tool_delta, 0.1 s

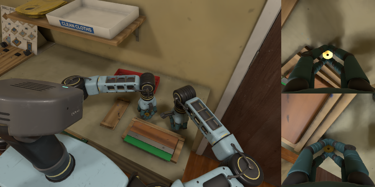R 159 715 460, 0 100 0, -24 0 97, 0, tips 19 -3 130, 19 5 130, -19 5 130, -19 -3 130. L 16 714 536, 0 100 1, 92 0 39, 0, tips 18 6 132, 19 -7 132, -19 -8 131, -19 6 132. Base. Camera 1538, -2 72 69, 100 2 0

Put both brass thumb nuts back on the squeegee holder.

R501499494t500510495i500484492m500485492r500517491 L499499494500500496500t500492497i500513494m500510496r500489494 B500500500
